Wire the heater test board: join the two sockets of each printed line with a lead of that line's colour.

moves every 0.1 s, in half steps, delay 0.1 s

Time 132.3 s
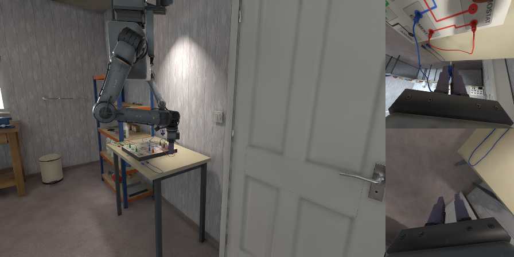C512 R467595523496600503493497600025e396528473 L437594644514571431598500521012e399472690

L444518591499478498500
L446524590500480500500
L447534587500484500500
L450544581502490499500
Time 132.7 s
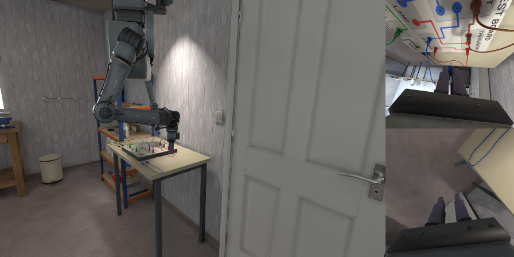C512 R467595523496600503493497600025e396528473 L424598664525570434593500536012e395470689

L466562559
L480578535
L495570512
L501554502
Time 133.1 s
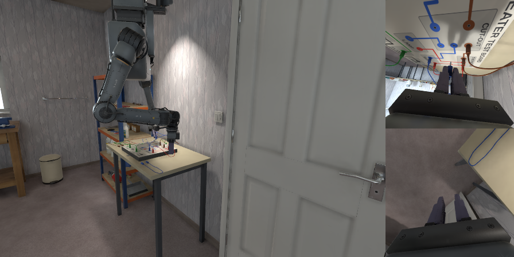C512 R467595523496600502493497600025e396528473 L417612675528570434592499539012e394487683

L501538502
L502524499
L502512499
hold
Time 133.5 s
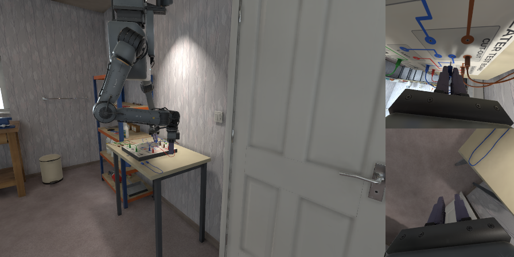C512 R467595523496600502493497600025e396528473 L417620675528570435592500539012e399498678

L500500500
hold
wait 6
L502508499
L502516499
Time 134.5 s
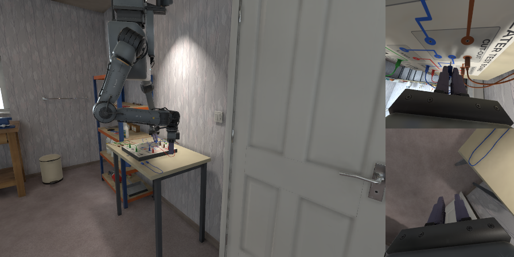C512 R467595523496600502493497600025e396528473 L417620675528571435592500539012e399498677

L502518499
L500516500
L500514500
L500512500
